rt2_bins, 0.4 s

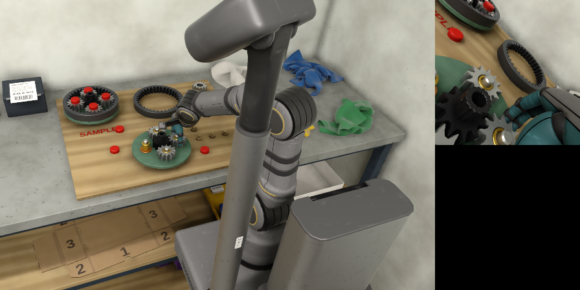R 431 97 54, 0 0 -100, 99 -13 0, 36, tips 12 11 105, 20 60 105, 5 59 105. Base. Camera -464 419 814, 69 -35 -63, -38 -92 10

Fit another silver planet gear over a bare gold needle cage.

0 128 128 128 128 128 128 80 127 105 131 129 148 130 129 150 132 128 128 128
